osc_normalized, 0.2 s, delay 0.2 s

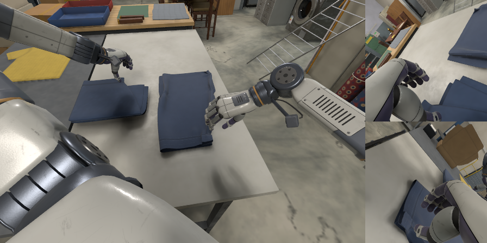R 444 192 107, -5 28 -96, -77 60 21, 32, tips 15 23 124, 21 70 126, 4 71 125, -12 71 122, -28 73 109. L 412 643 129, 19 17 -97, -93 -28 -23, 62, tips 15 -7 125, 21 -84 126, 4 -85 125, -12 -86 122, -27 -87 109. Base. Head 41 49. Camera 109 52 519, 50 44 -75, 66 -75 0

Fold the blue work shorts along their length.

[0.000, 0.000, 0.000, 0.000, 0.000, 0.000, 0.32, 0.000, 0.000, 0.000, 0.000, 0.000, 0.000, 0.000, 0.000, 0.000, 0.000, 0.000, 0.000, 0.000, 0.000, 0.000, 0.114, -0.023, 0.005, 0.065, 0.061, -0.091, 0.29, -0.001, -0.034, 0.002, 0.000, 0.000, 0.000, 0.000, 0.016, 0.001, 0.000, 0.018, 0.000, -0.001, 0.018, 0.003, 0.000, 0.000, 0.000, 0.000, 0.000]
